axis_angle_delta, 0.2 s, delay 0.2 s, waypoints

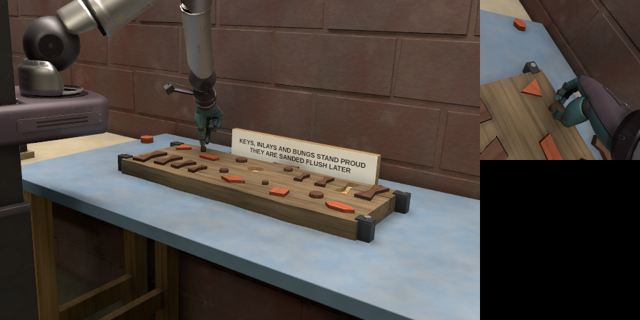R 566 98 76, 1 1 -100, 76 64 2, 18, tips 15 31 124, 24 64 125, 6 63 125, -10 42 56, -22 41 51. Base. Camera -428 -1088 444, 67 69 -27, 72 -69 3

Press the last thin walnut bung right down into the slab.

position: 1.2 1.0 0.2; rotation: 0.10 0.86 -0.49 0.1; thumb: 0.0 0.0 0.0; index: 0.0 0.0 0.0; middle: 0.0 0.0 0.0; ring: 0.0 -0.2 0.5; little: 0.0 -0.2 0.5
base: 0.0 -0.1 0.0
